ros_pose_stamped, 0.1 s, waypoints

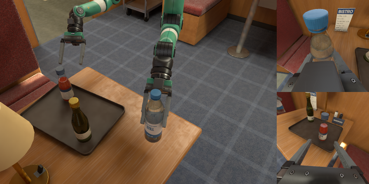R 372 -81 118, 71 49 -51, 57 -82 0, 80. L 442 417 146, 75 37 -54, 44 -90 0, 57. Base. Camera 817 662 704, -56 -46 -69, -62 78 -1
right_pose: {position: {x: 0.3722, y: -0.0811, z: 0.1183}, orientation: {x: -0.828, y: -0.260, z: -0.473, w: 0.149}}
right_gripper: {position: 0.0800}
left_pose: {position: {x: 0.4418, y: 0.4174, z: 0.1459}, orientation: {x: -0.855, y: -0.199, z: -0.467, w: 0.110}}
left_gripper: {position: 0.0572}
base: {forward: 0.0000, left: 0.0000, turn_left: 0.000}

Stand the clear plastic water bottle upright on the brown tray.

right_pose: {position: {x: 0.3723, y: -0.0813, z: 0.1184}, orientation: {x: -0.828, y: -0.260, z: -0.473, w: 0.149}}
left_pose: {position: {x: 0.4480, y: 0.3204, z: 0.1451}, orientation: {x: -0.871, y: -0.109, z: -0.476, w: 0.062}}
left_gripper: {position: 0.0520}
base: {forward: 0.0001, left: -0.0004, turn_left: 0.000}
